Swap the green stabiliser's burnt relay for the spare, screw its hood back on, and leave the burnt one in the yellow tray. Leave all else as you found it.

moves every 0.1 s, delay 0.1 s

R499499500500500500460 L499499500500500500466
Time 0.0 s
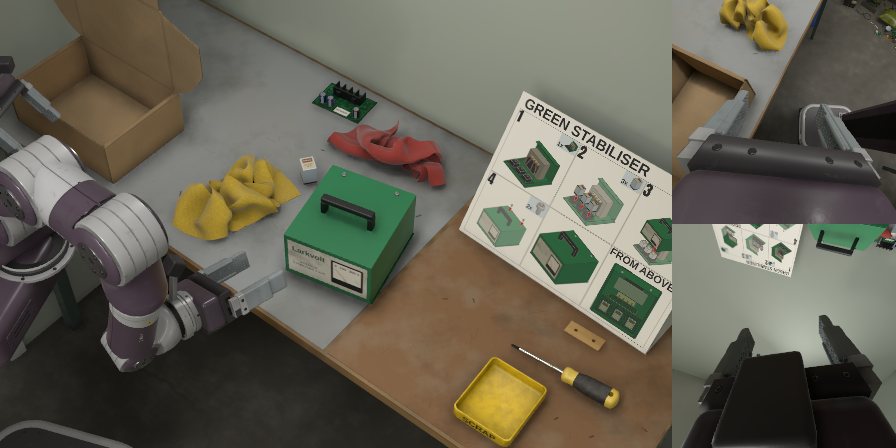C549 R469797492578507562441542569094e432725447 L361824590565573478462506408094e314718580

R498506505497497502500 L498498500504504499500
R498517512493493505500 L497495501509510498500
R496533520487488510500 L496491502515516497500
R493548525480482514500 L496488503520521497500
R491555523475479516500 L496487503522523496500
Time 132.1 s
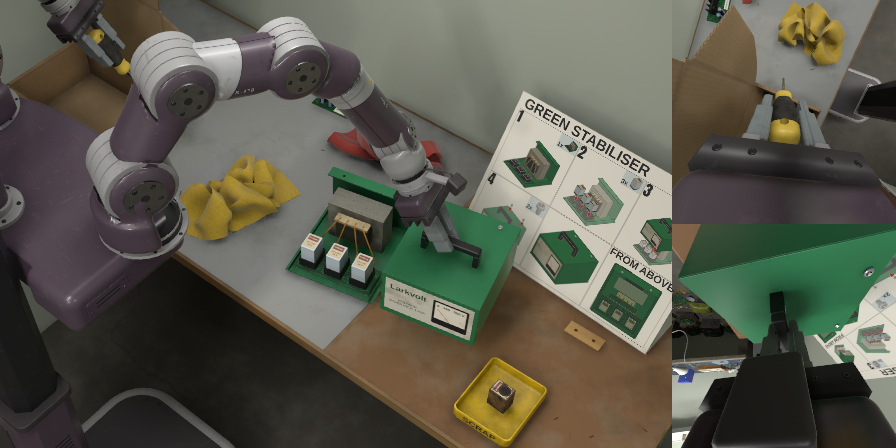C549 R543820523543587477546501589016e480717518 L394804623550587495456520413033e359693593

R488448509
R486449512
R483452514
R479454517
R471464521
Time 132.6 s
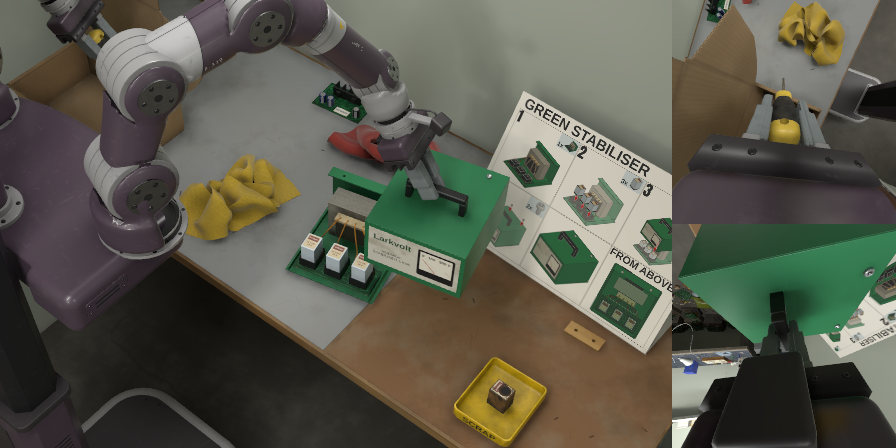C549 R536796529543587476546501589016e469696518 L394804623550587495456520413033e359693593

R465475526
R461487529
R460497530
R461510529
R464520527
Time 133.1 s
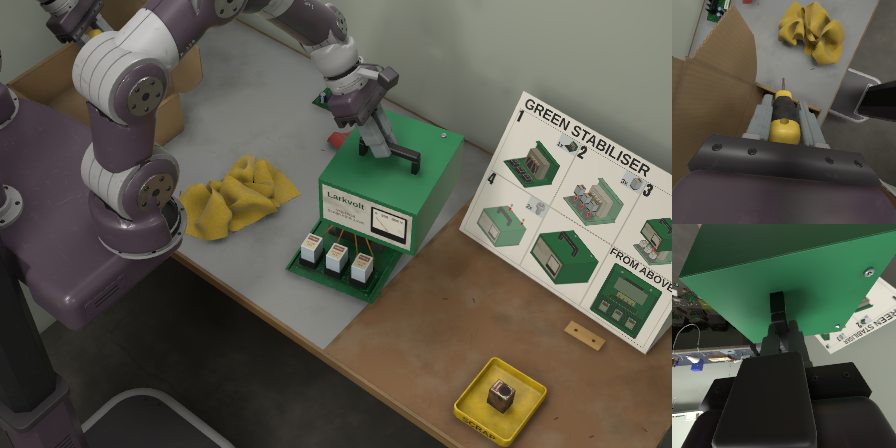C549 R515787545544587476547501589016e455689521 L393804623550586495456520413033e359693593

R468528523
R473532520
R481529513
R489522506
R495511502
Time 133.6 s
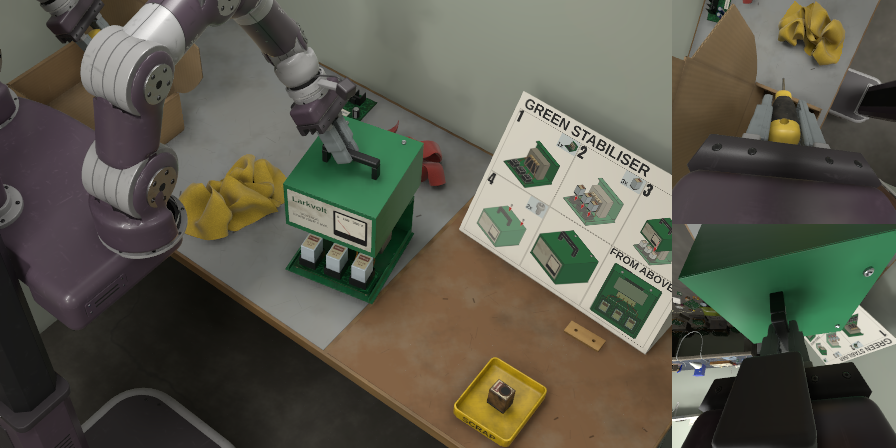C549 R502803555544586476546501589016e452698533 L393804624550586495456520413033e359693593

hold
hold
R499497499
hold
R501499498
R504503496500499502500
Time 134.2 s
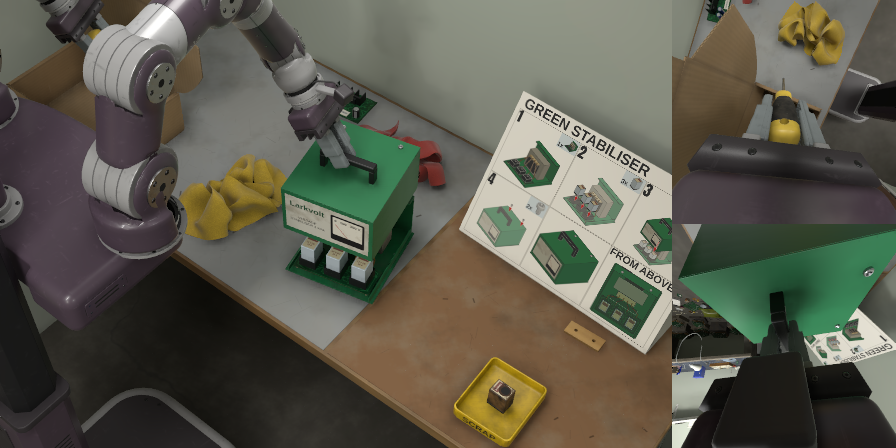C549 R501806556544587476546501589016e453700534 L393804623550586495456520413033e359693593

R504506495501499503500
R503506496
R500505498
R497504500500500500500
R496505501
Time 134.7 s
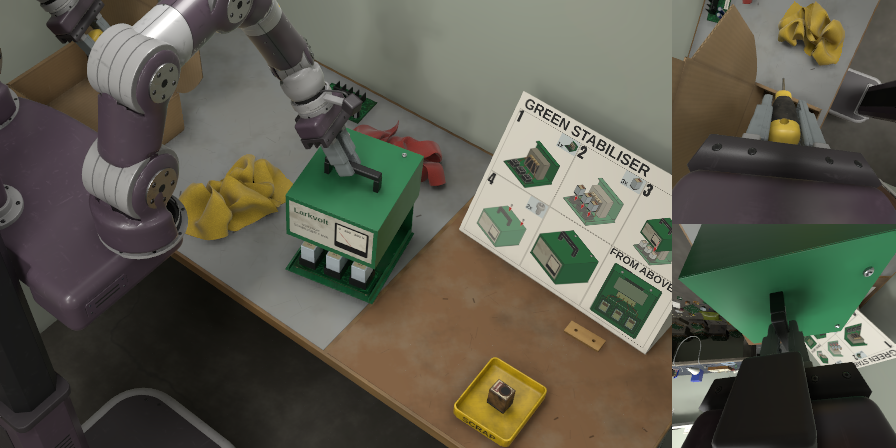C549 R503810554542588478545501589016e455702534 L393804623550586495456520413033e359693593

R496507501499500498500
R496511500498500497500
R496514500498500498500
R497520499499500498500
R498525500
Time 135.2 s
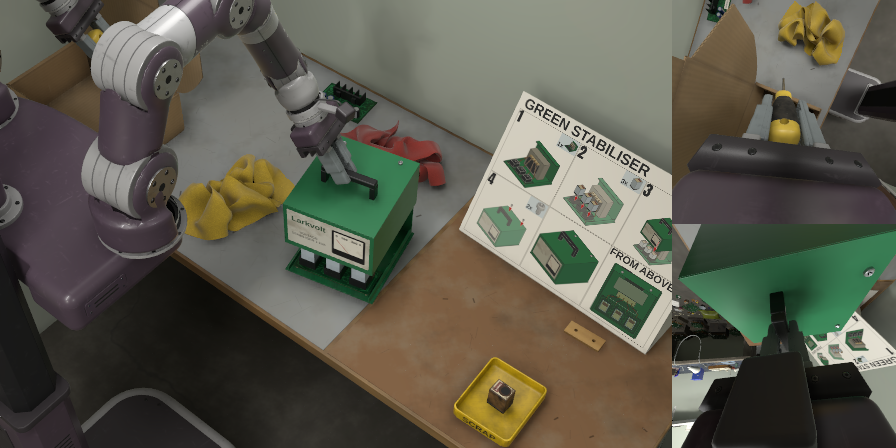C549 R501816555544587476546502589016e455707538 L393804624550586495456520413033e359693593

R498526499
R499524499
R499520498
R498513499
R498506499
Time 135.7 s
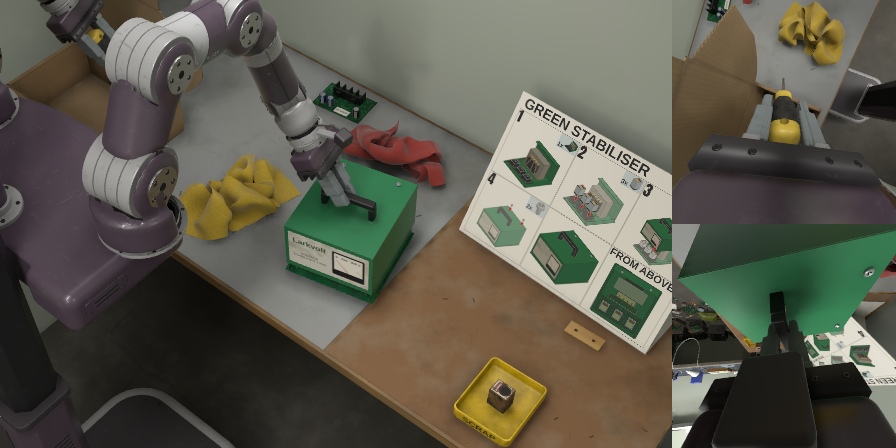C549 R501830555545586476546501589016e457719542 L393804624550586495456520413033e359693593

hold
hold
hold
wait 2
R500498499499501500500
R500500499
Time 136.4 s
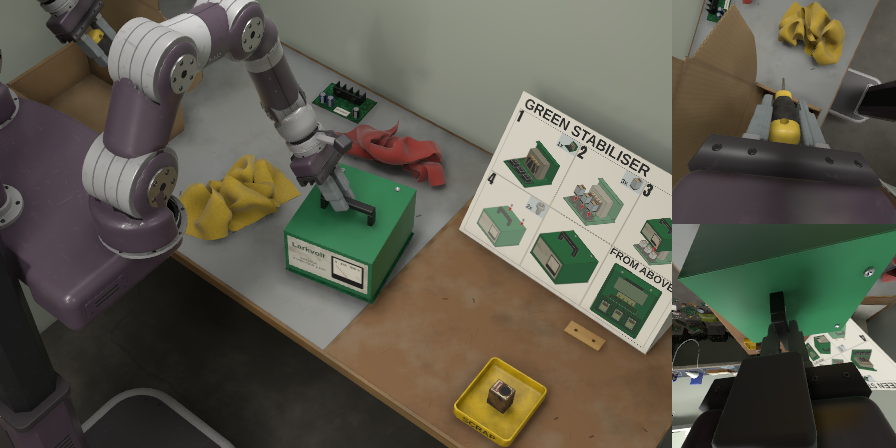C549 R501833555544586476546502589016e458721542 L393804623550586495456520413033e359693593

R499500500
R499499499
R499498499
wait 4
R500497498
hold
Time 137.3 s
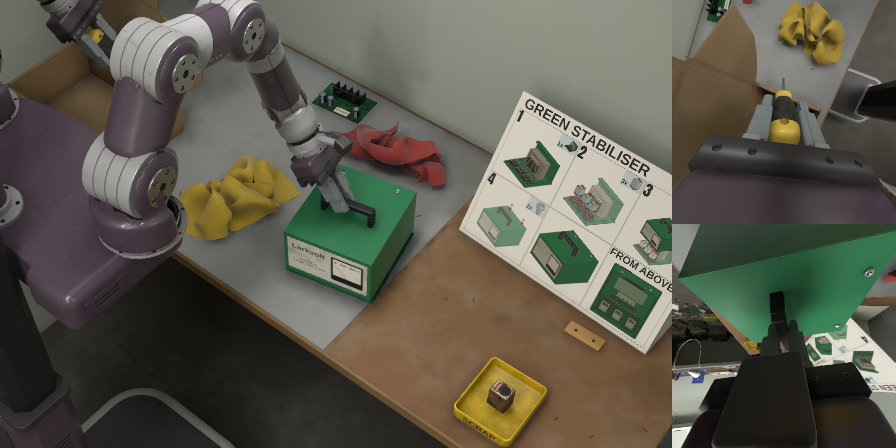C549 R501834555544586475546502589016e458722543 L393804624550586495456520413033e359693593

hold
hold
R499498499
hold
R499498500500500499500
hold
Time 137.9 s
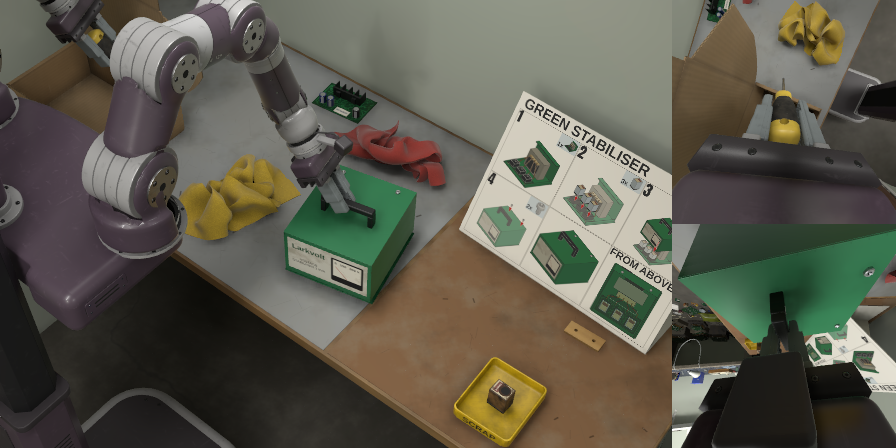C549 R501834555544586475546502589016e458722543 L393804624550586495456520413033e359693593

R499497499
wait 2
R499498499
R499498499501500500500
R499498499
R499498499
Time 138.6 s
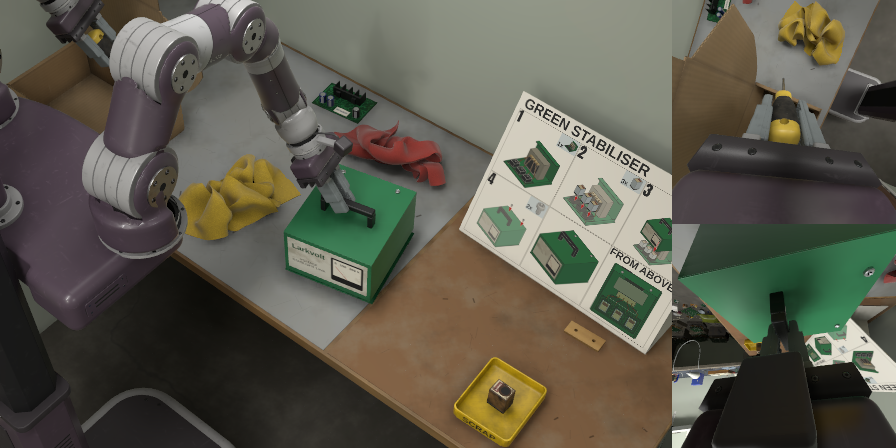C549 R501834555544587476546501589016e458722543 L393804624550586495456520413033e359693593

R499499499
hold
Re498504497
R499498499
hold
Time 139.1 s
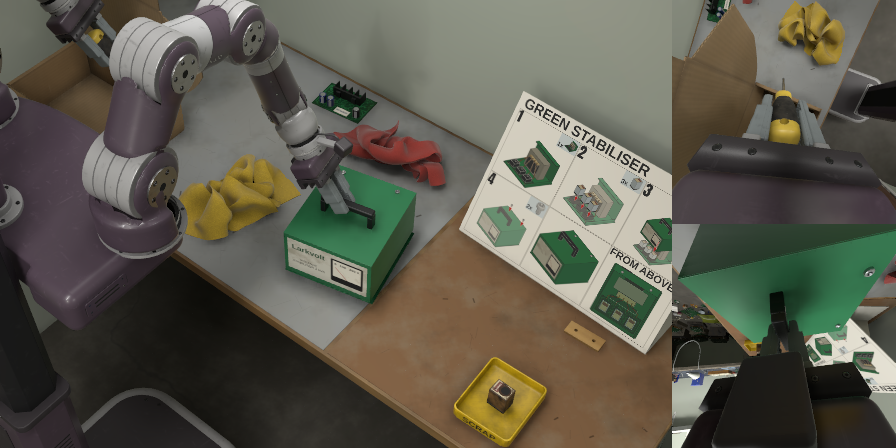C549 R501835555544587476546501589016e458723542 L393804624550586495456520413033e359693593

hold
hold
R499498499
R499499499
R499500499499500499500
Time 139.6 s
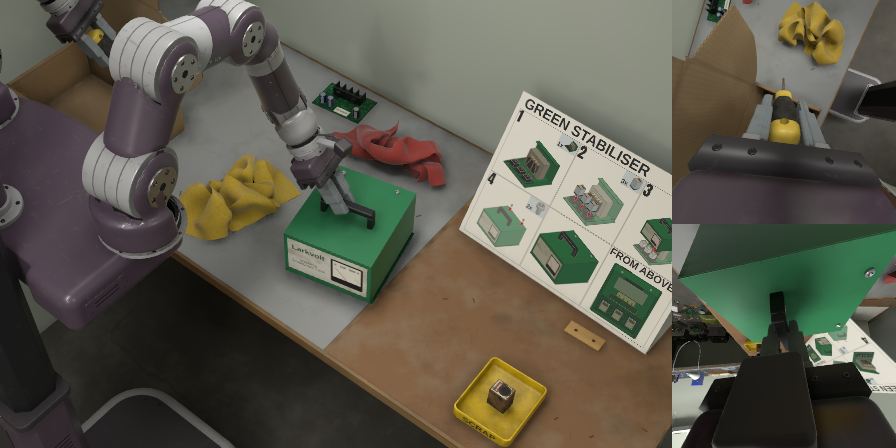C549 R501835555544586476546501589016e458723542 L393804624550586495456520413033e359693593

R499501499
R499501499
hold
hold
R500500499500500500538
hold
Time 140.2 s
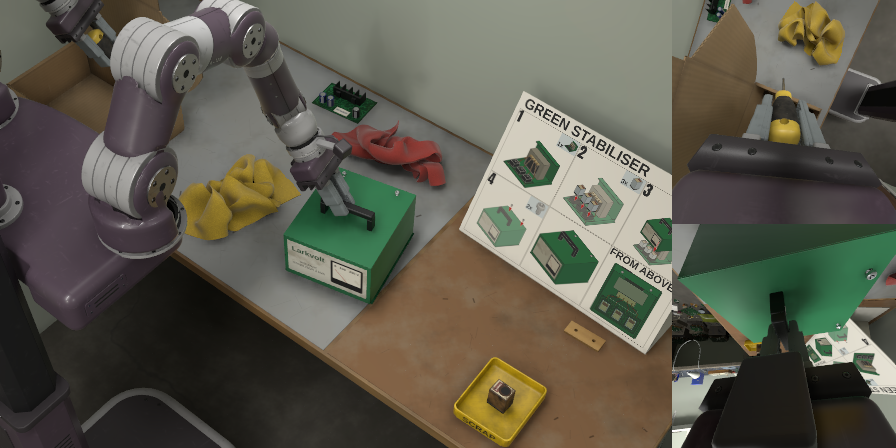C549 R501836555544586475546502589016e458724543 L393804623550586495456520413033e359693593

hold
hold
hold
hold
R495492501 L499488498
R491483503 L499478498
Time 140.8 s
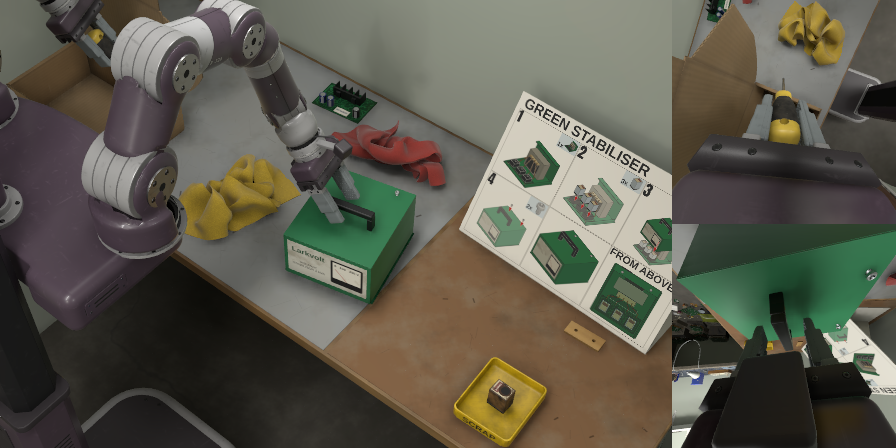C549 R501836555544586475546502589054e458724543 L393804624550586495456520413033e359693593

R489476504 L499476498
R489472504 L500479499
R493474502 L500487499
R497481501
R499490500
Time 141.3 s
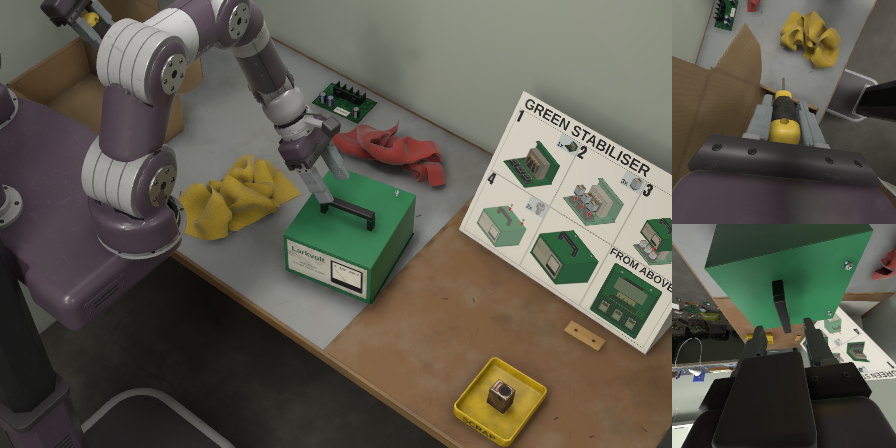C549 R496824558545586476546501589054e453714541 L393794623550586495456520413033e358686587

hold
hold
hold
R499499498
hold
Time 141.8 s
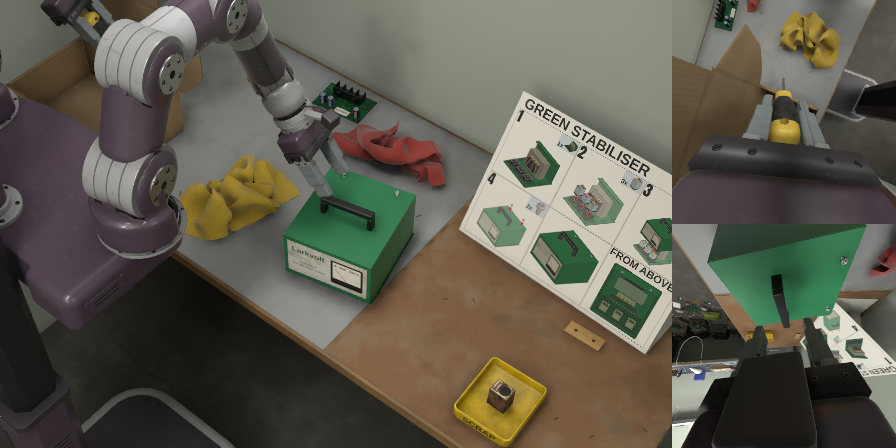C549 R496822558544586475546502589054e453712541 L393794623550586495456520413033e358686587

B500498500
B501493500
B501485500
B501476500
R503500496 B502468500
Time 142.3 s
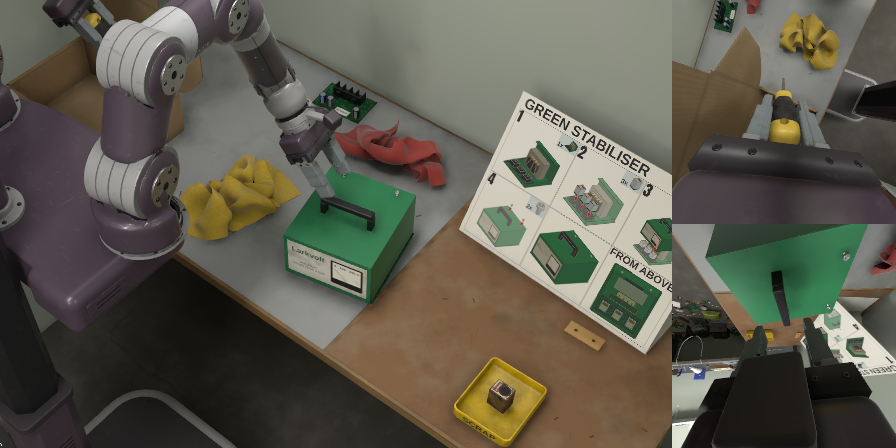C549 R498821557545586475546502589054e455712539 L395794622550586494456520413033e361686585

B503460500
B503454500
B503448500
B504443500
B505439500
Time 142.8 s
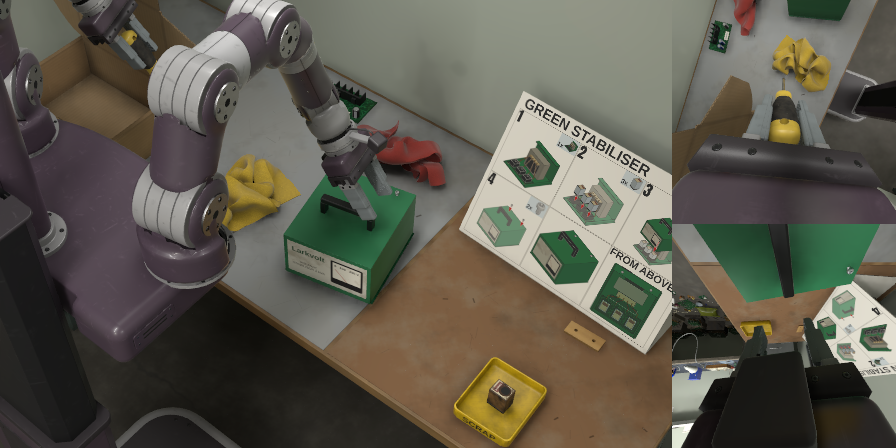C549 R517821542545586475546502589054e474712525 L414794608550586494456520413033e379686572

B505435500
B504433500
B504431500
B505430500
B505431500
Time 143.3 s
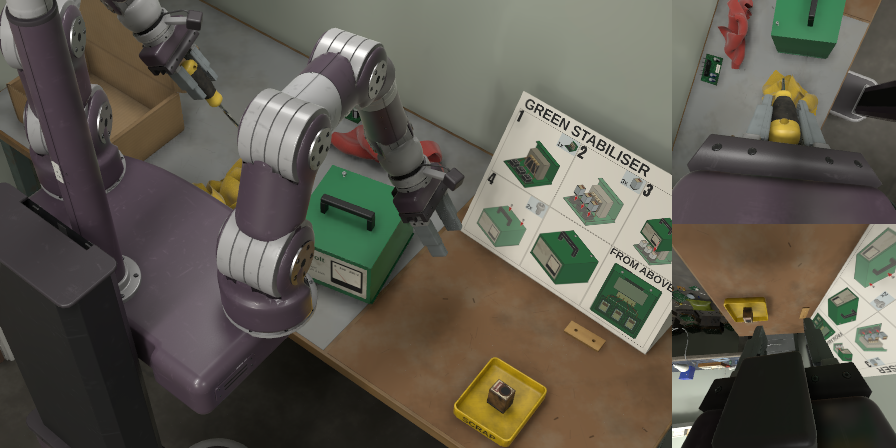C549 R546821521544586475546502589054e503712504 L443794587550586495456520413033e408686551

B504433500
B504435500
B504439500
B504444500
B504449500
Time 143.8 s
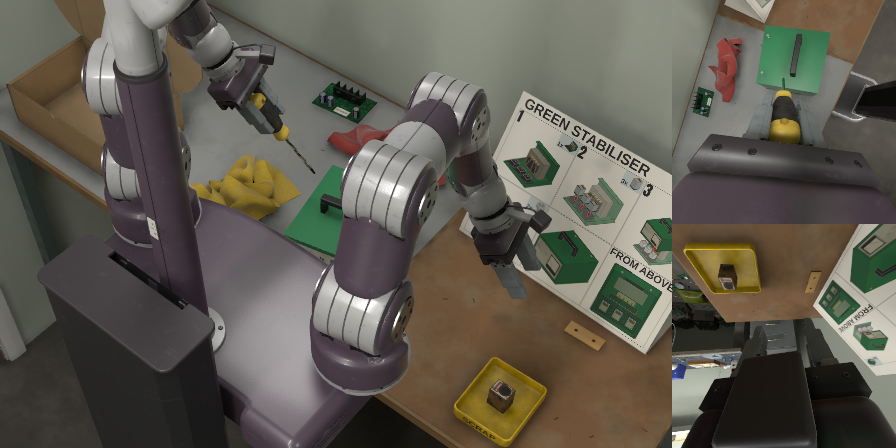C549 R576822499544586475546502589054e532712483 L473794565550587495456520413033e438686529

B503454500
B502461500
B502469500
B502477500
B501485500
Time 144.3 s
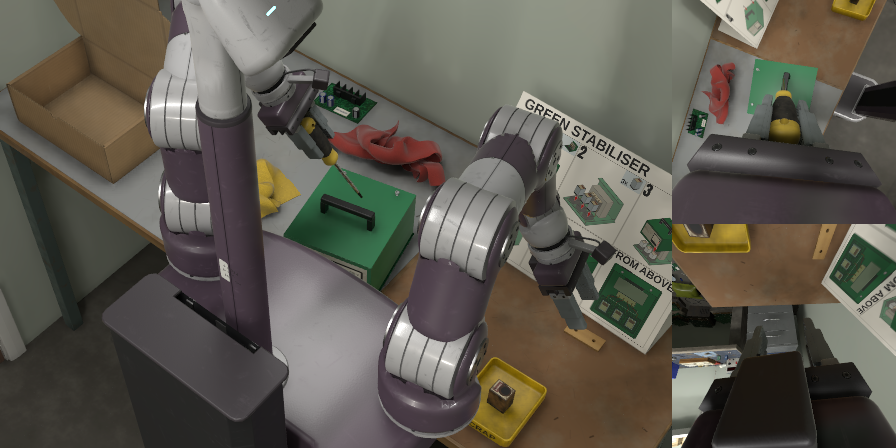C549 R595822485544586476546502589054e552712469 L493793551550587495456520413033e457686515

B500493500
hold
L498499500
hold
hold
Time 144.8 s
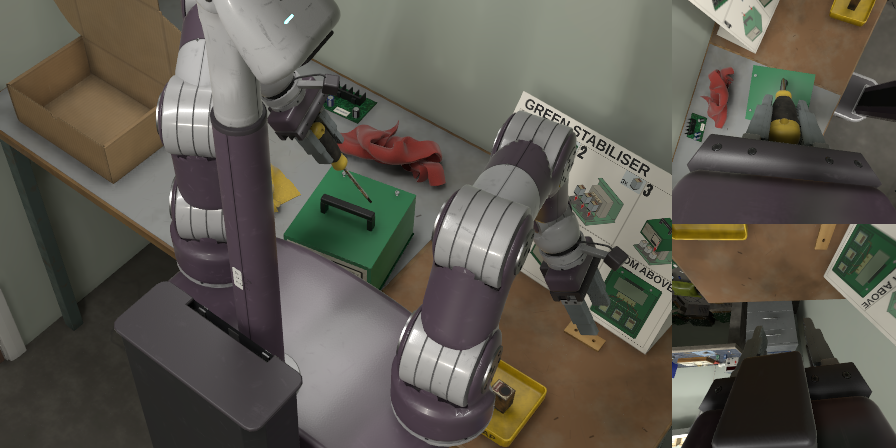C549 R598821483544586475546502589054e555712467 L495794549550586495456520413033e460686513

hold
R500498497504507502500
R499495497509514505500
R499493496512520507500
R499492496513525509500
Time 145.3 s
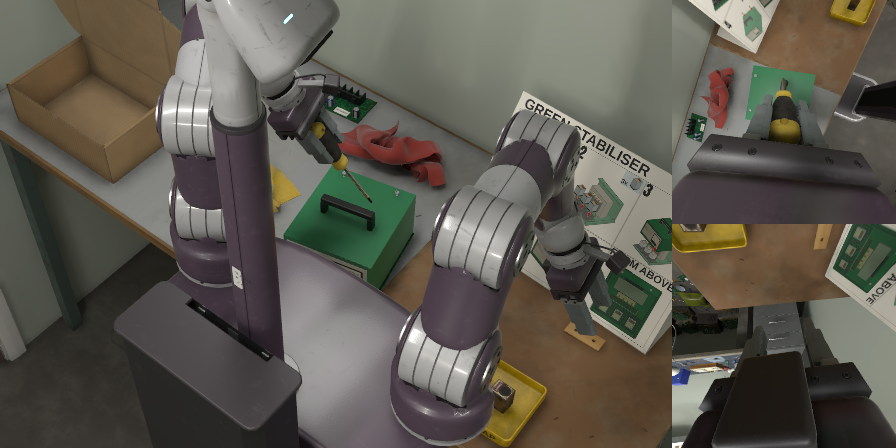C549 R598821483539589476555498583054e556710465 L495794549550586495456520413033e460686513

R499492496513528510500
R500492496513529509500
R500492496513529509500
R499491496513528509500
R500490497512529509500
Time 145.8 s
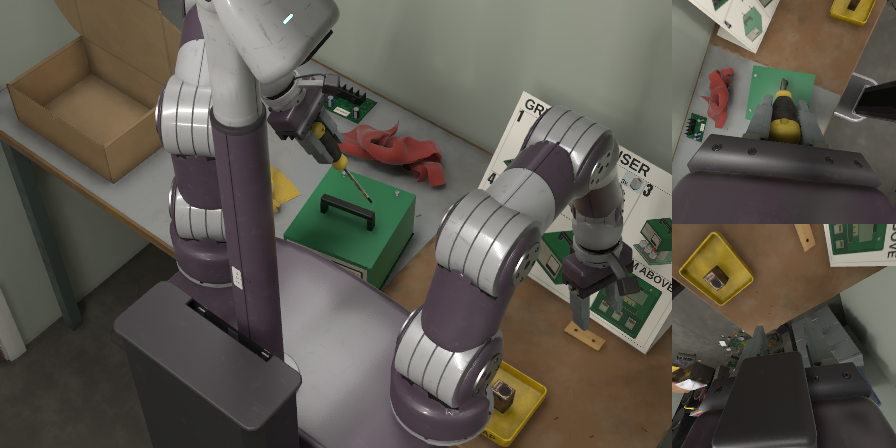C549 R597817481514598487590494543054e563703459 L495794549550586495456520413033e460686513

R500490496511530509500
R500490497511530509500
R500490497511529509500
R500490498511529510500
R500490498511528511500
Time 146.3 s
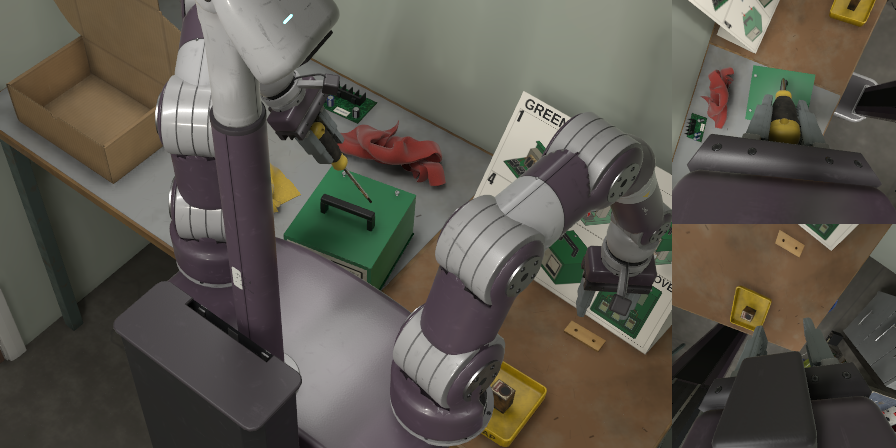C549 R597812480495600507599506487054e568699450 L495794549550586495456520413033e460686513

R500490497511528511500
R501490498512528511500
R501490498512527512500
R502489498512526512500
R501491499510521510500
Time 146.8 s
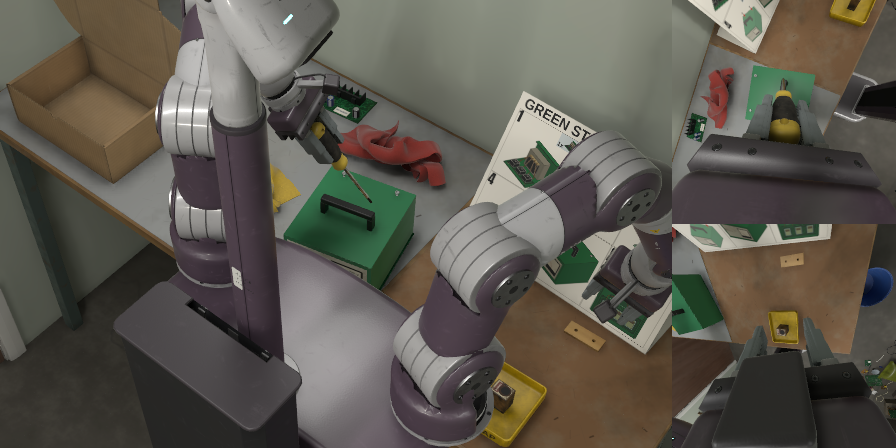C549 R598807480486594531579529446054e570697440 L495794549550586495456520413033e460686513

R501493499508514507500
R500496499504508504500
hold
hold
hold
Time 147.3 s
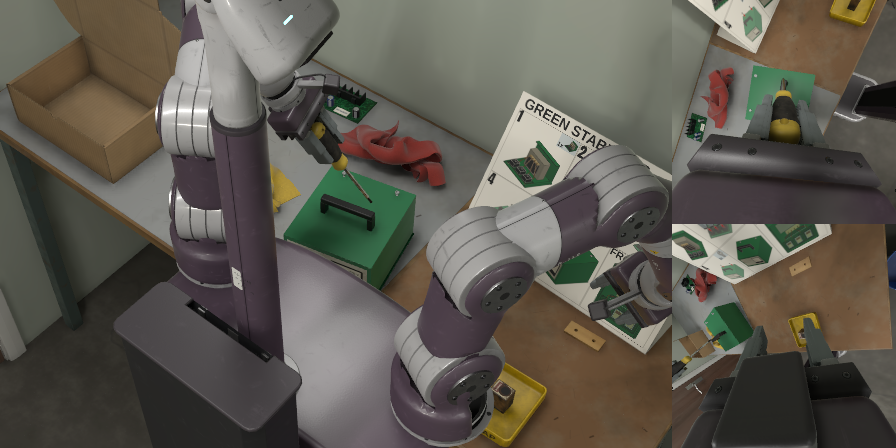C549 R599804480485587548555547431054e570697436 L495794549550586495456520413033e460686513

hold
L501498507497494504500
L502497515494486508500
L504497522492480511500
L506497527491476513500
L506496530492473514500
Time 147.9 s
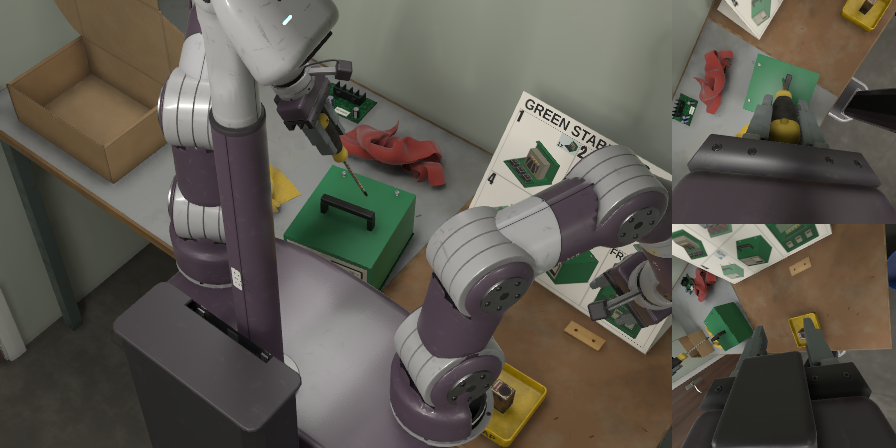C549 R599804479485587547555547431054e570697436 L496793555541591495471508405033e464685516

L505496530493472514500
L505495529495471513500
L505495528496471513500
L505496527498471513500
L504499526499471513500
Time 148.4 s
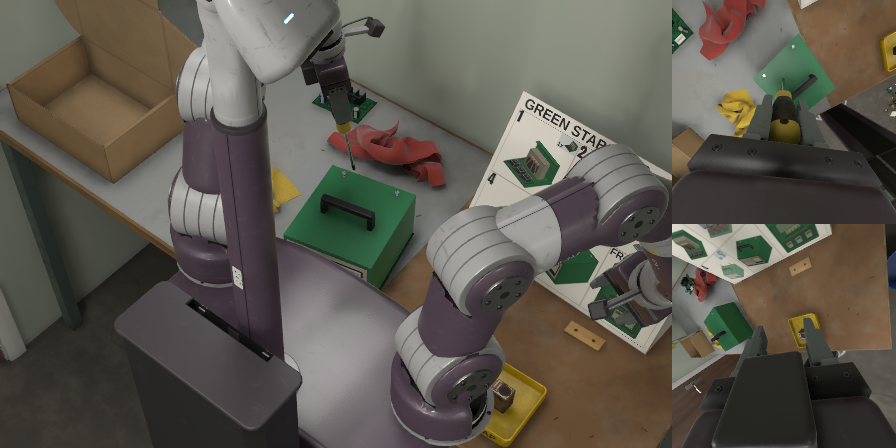C549 R599804480485587547555547431054e570697436 L500791572516599498523494403033e473687525

L503508519499470510500
L501518512500470506500
L499520505501475502500
L498517500501482500500
L498510497500490500500
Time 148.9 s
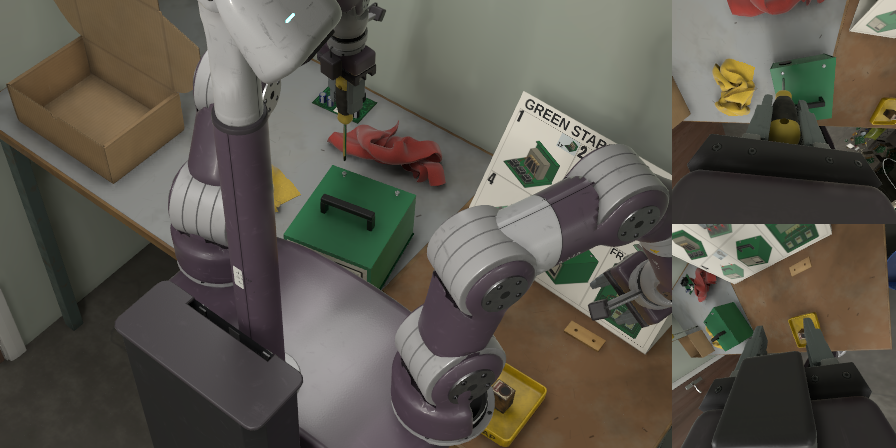C549 R599804480485587547555547431054e570697436 L502797581500600500567500425033e479695532

hold
hold
L499499499
L499500500
L499505501
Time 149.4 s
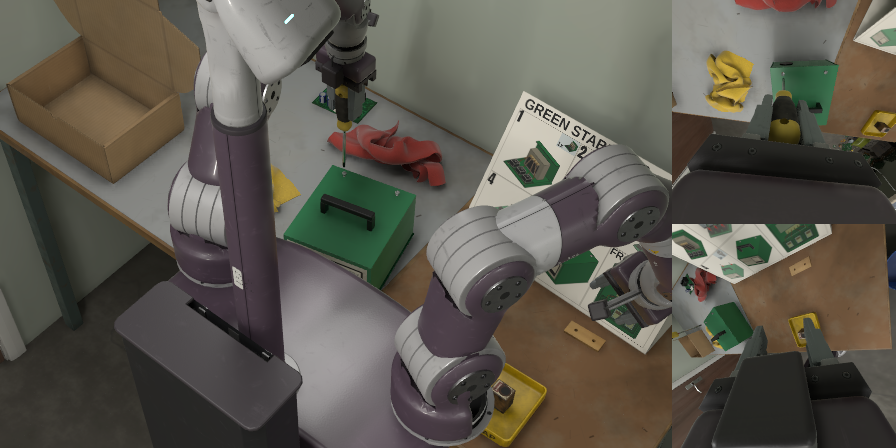C549 R599804480485587547555547431054e570697436 L501801581500600500576500435033e480697533

L500510502
L500509501
L500506500
L499505499
L499505499
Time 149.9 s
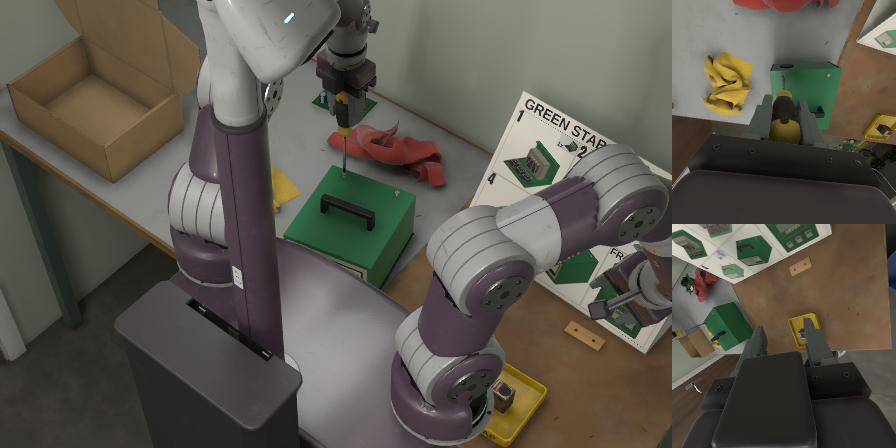C549 R599804480485587547555547431054e570697436 L502805582500600500576500435033e481700535

L499503499
L499501499500504500500
L500501498500524500500
L500501498500546500500
L500501497500557501500
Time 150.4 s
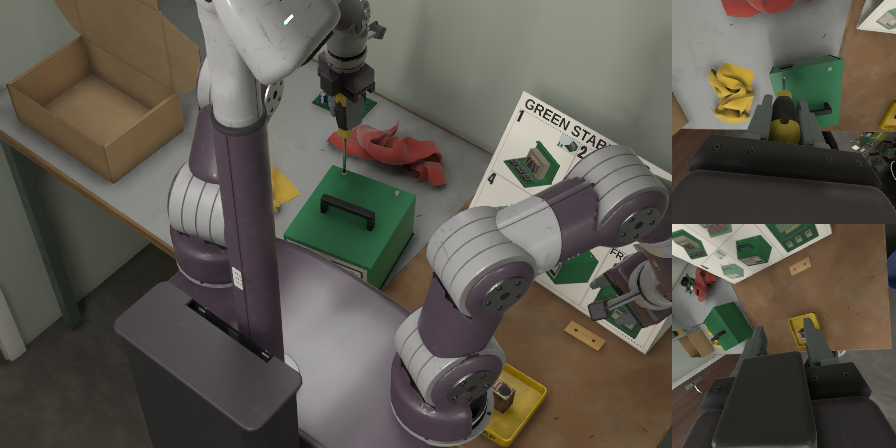C549 R599804479485587547555547431054e570697436 L502806582500600500557501418033e481700536

L500501497500559501500
L499501497500559500500
L498501498500559500500
L498501498500558500500
L499501498500558501500
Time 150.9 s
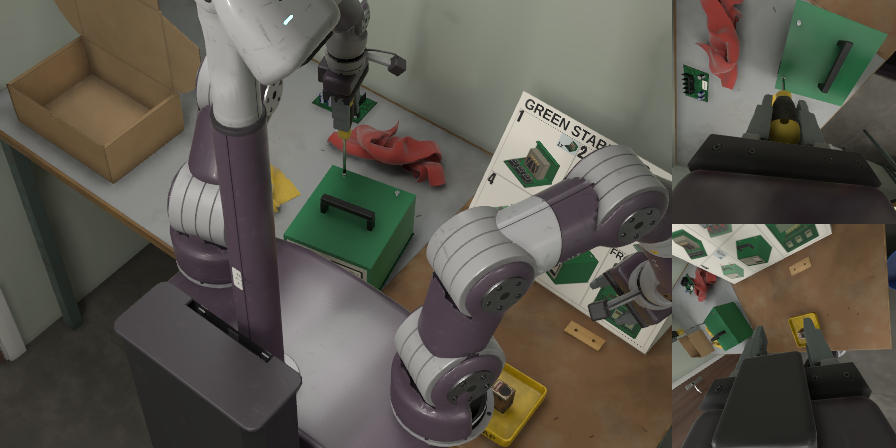C549 R599804479485587547555547431054e570697436 L501806581500600500451500413033e481700535

L499501498500559501500
L498501499500559501500
L498501499500559500500
L498501499500559500500
L498501499500559500500
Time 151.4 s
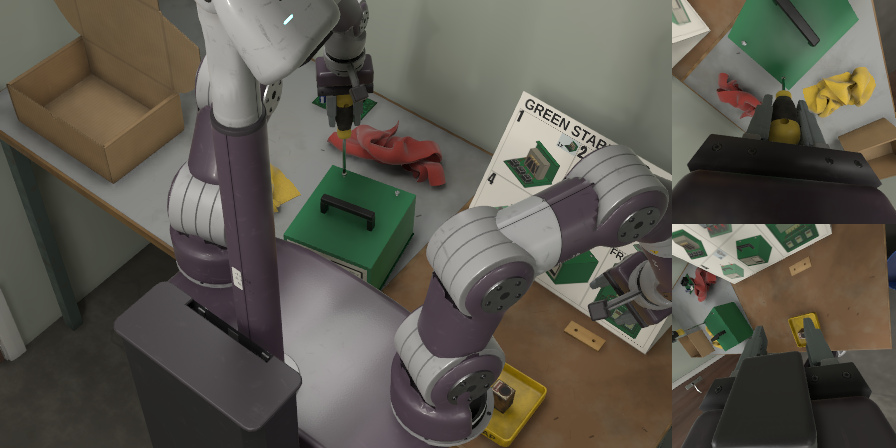C549 R599804480485587547555547431054e570697436 L501806580500600500400500494033e481700535

L498501500500559500500
L499501500500558501500
L499501500500559501500
L499501500500559500500
L499501500500559500500
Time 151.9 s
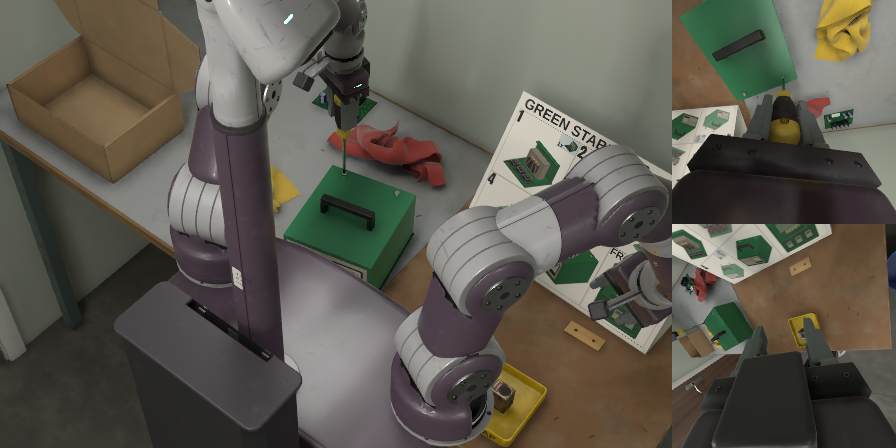C549 R599804480485587547555547431054e570697436 L500806581500600500461500592033e480700535

L500501500500558500500
L501501500500558500500
L501501500500559501500
L501501500500559500500
L501501499500559500500
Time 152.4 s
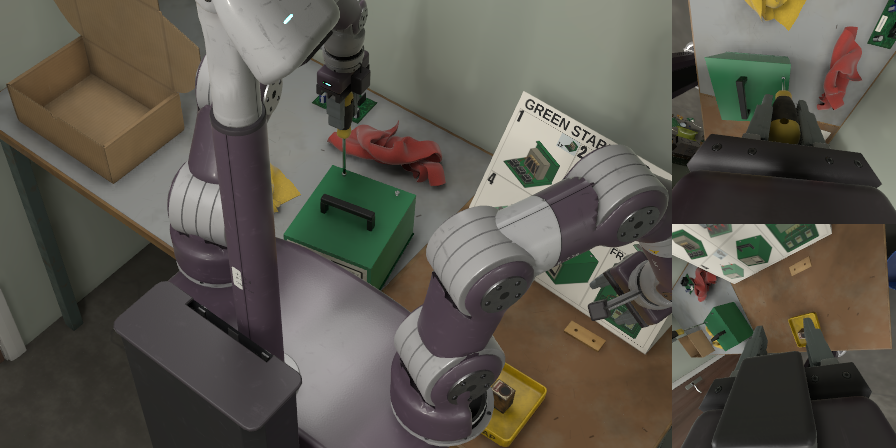C549 R599804480485587547555547431054e570697436 L500806582499600500565500576033e480700536

L501501499500559500500
L501501499500559500500
L501501498500555500500
L501500498500534500500
L500500499500512500500
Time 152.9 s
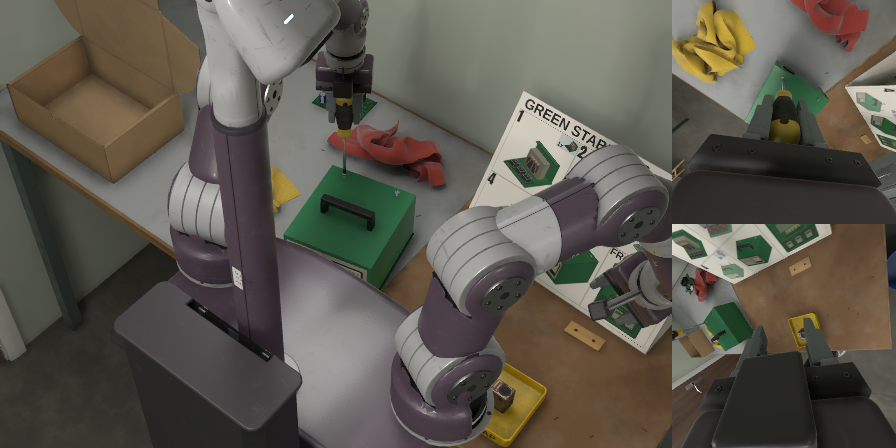C549 R599804479485587547555547431054e570697436 L501806582500600500598500483033e481701536

hold
hold
L499497499500499499500
L499494499500493499500
L499494499499473500500
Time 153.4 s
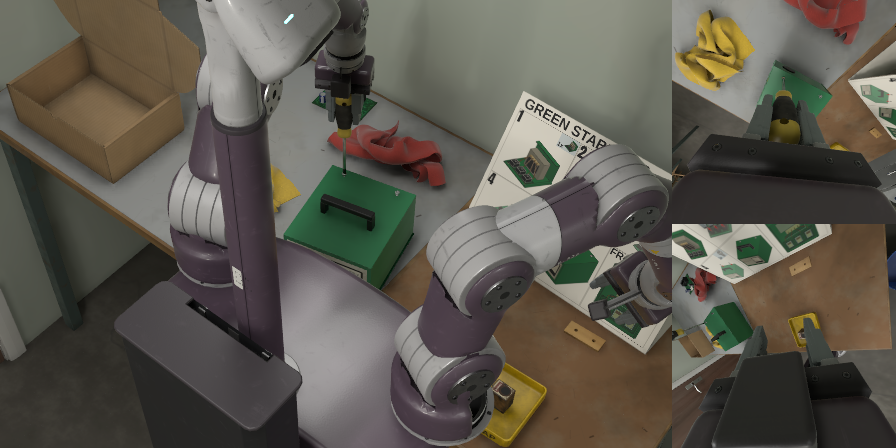C549 R599804480485587547555547431054e570697436 L501806582500600500598500479033e480700536

L498497498499453500500
L498499498500445500500
L498499499500443499500
L498499498500442499500
L498499498500443500500
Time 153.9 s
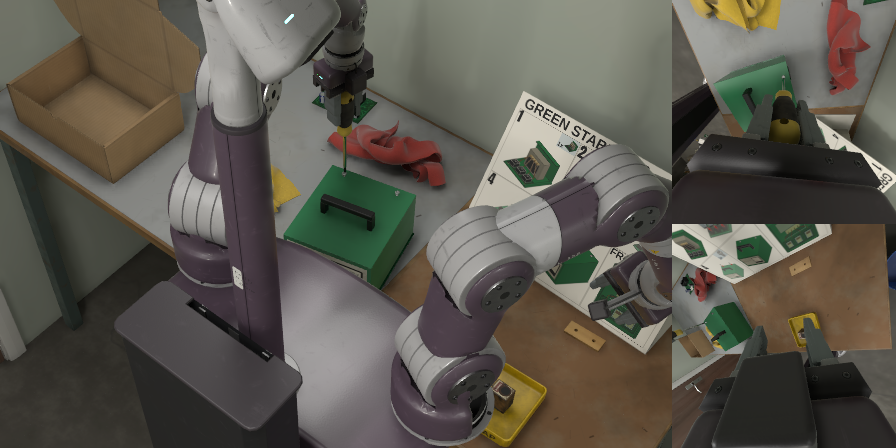C549 R599804480485587547555547431054e570697436 L500805582500600500575500566033e480700535

L498499497499442500500
L499499497499442499500
L499499498500442499500
L500499498500442499500
L500499497500443499500
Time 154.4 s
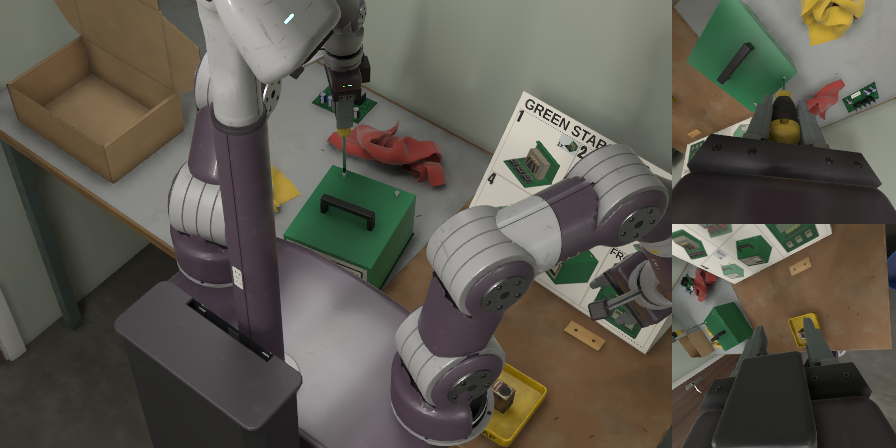C549 R599804480485587547555547431054e570697436 L500805581500600500474500596033e480699535

L500499497499443499500
L501498498499442499500
L501498499500442500500
L501499499500442500500
L501499499500442499500
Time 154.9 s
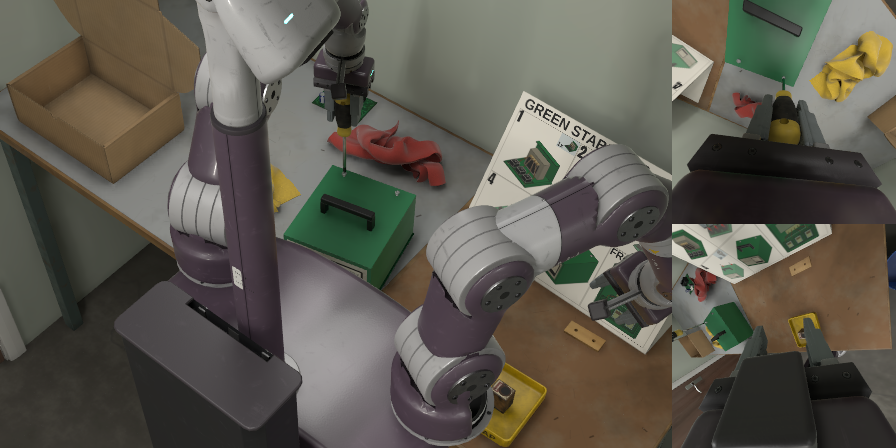C549 R599804480485587547555547431054e570697436 L501805580500600500405500531033e480699534

L501499499500442499500
L501499499500443499500
L500499500500442499500
L500499501500442499500
L500499501500442499500
